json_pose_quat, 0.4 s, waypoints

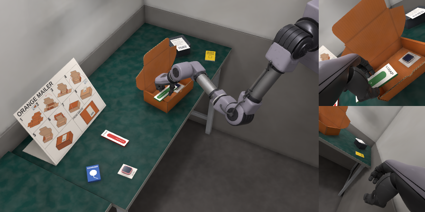R 379 -260 916, 20 5 -98, 94 26 21, 36, tips 15 21 124, 23 72 125, 5 72 125, -13 73 121, -34 73 109. L 498 436 901, 0 0 -100, -97 -24 0, 35, tips 15 -21 124, 23 -71 125, 5 -71 125, -12 -43 56, -28 -39 51. Base. Camera -567 1194 2112, 58 -39 -71, -56 -83 0
{"right": {"position": [0.379, -0.260, 0.916], "rotation": [0.065, 0.604, 0.790, 0.081], "gripper": 0.036, "thumb": [0.015, 0.021, 0.124], "index": [0.023, 0.072, 0.125], "middle": [0.005, 0.072, 0.125], "ring": [-0.013, 0.073, 0.121], "little": [-0.034, 0.073, 0.109]}, "left": {"position": [0.498, 0.436, 0.901], "rotation": [0.000, 0.787, -0.617, 0.002], "gripper": 0.035, "thumb": [0.015, -0.021, 0.124], "index": [0.023, -0.071, 0.125], "middle": [0.005, -0.071, 0.125], "ring": [-0.012, -0.043, 0.056], "little": [-0.028, -0.039, 0.051]}, "base": [0.000, 0.000, 0.000]}

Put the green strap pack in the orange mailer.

{"right": {"position": [0.380, -0.260, 0.916], "rotation": [0.063, 0.604, 0.790, 0.083], "thumb": [0.015, 0.020, 0.124], "index": [0.023, 0.071, 0.126], "middle": [0.005, 0.071, 0.125], "ring": [-0.013, 0.072, 0.121]}, "left": {"position": [0.558, 0.386, 0.871], "rotation": [0.000, 0.808, -0.590, 0.003], "gripper": 0.020, "thumb": [0.016, -0.038, 0.120], "index": [0.022, -0.062, 0.123], "middle": [0.005, -0.062, 0.122], "little": [-0.027, -0.039, 0.051]}}
